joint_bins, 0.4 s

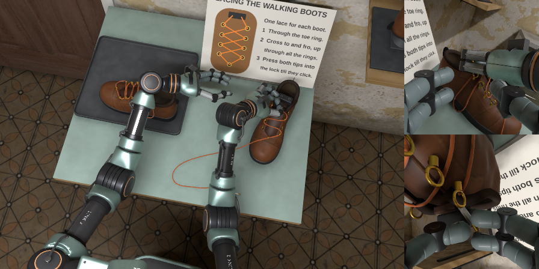R joints 53 -18 71 -52 -78 -46, 765 -227 908, 66 -54 -52, 67 73 10, 0, tips 0 -9 129, 12 8 130, -12 7 129. L joints 61 -8 55 65 -75 48, 728 -59 969, 28 -94 -20, -89 -33 30, 36, tips 0 27 146, 12 -26 147, -12 -26 147. Torso joints 491. Base. Camera 108 -132 2144, 35 8 -93, 25 -97 1

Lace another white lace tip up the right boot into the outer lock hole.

132 128 126 129 127 128 0 128 128 128 128 128 128 128 128 128 128 128 128 128 128 128 73 128 128 128 128 128 128 128 128 128 128 128 128 128
